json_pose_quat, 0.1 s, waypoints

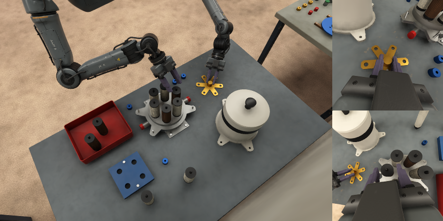R 498 15 205, 65 9 -76, 13 -99 -1, 50. L 516 266 30, 44 -69 -57, -84 -54 0, 25. Base. Camera 913 -360 994, -38 30 -88, 63 78 -1
{"right": {"position": [0.498, 0.015, 0.205], "rotation": [0.026, -0.935, -0.062, -0.348], "gripper": 0.050}, "left": {"position": [0.516, 0.266, 0.030], "rotation": [0.221, 0.778, -0.426, 0.405], "gripper": 0.025}, "base": [0.000, 0.000, 0.000]}

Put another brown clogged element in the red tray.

{"right": {"position": [0.507, 0.020, 0.187], "rotation": [0.025, -0.936, -0.058, -0.346]}, "left": {"position": [0.515, 0.266, 0.029], "rotation": [0.220, 0.779, -0.427, 0.404], "gripper": 0.000}}
